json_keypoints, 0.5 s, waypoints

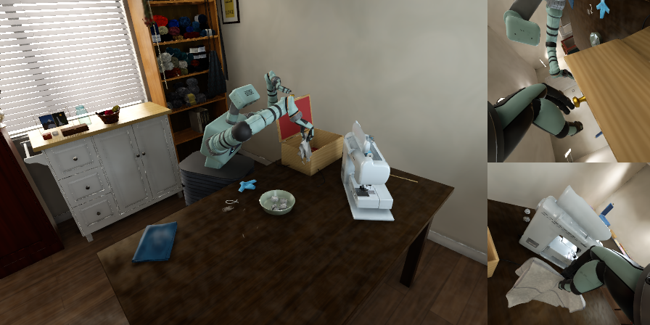R 613 -106 287, 0 -1 -100, 100 -5 0, 0, tips 10 30 105, 17 41 105, 3 44 106. L 403 337 414, 93 -7 -36, 3 99 -13, 25, tips 13 -21 104, 18 -58 105, 4 -58 105. Base. Camera 859 -1364 845, -39 79 -47, 91 40 -8
{"right": {"points": [613.7, -105.4, 406.9, 603.4, -105.6, 286.9, 623.5, -106.7, 286.9], "thumb": [9.6, 29.6, 104.9], "index": [17.3, 40.5, 105.0], "middle": [3.1, 44.0, 105.8]}, "left": {"points": [291.5, 346.0, 457.6, 403.7, 359.3, 411.4, 402.4, 315.0, 417.2], "thumb": [12.8, -20.7, 104.3], "index": [17.9, -58.1, 105.1], "middle": [3.7, -57.9, 105.1]}, "base": [0.0, 0.0, 0.000]}

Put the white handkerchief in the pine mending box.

{"right": {"points": [612.7, -108.1, 406.5, 602.6, -107.9, 286.5, 622.5, -108.9, 286.5], "thumb": [15.1, 54.8, 94.3], "index": [16.0, 26.5, 98.3], "middle": [4.2, 35.7, 101.7]}, "left": {"points": [290.3, 342.8, 458.1, 402.6, 356.3, 412.1, 401.3, 312.0, 417.8], "thumb": [12.7, -20.8, 104.3], "index": [17.6, -58.3, 104.9], "middle": [3.7, -57.9, 105.0]}}
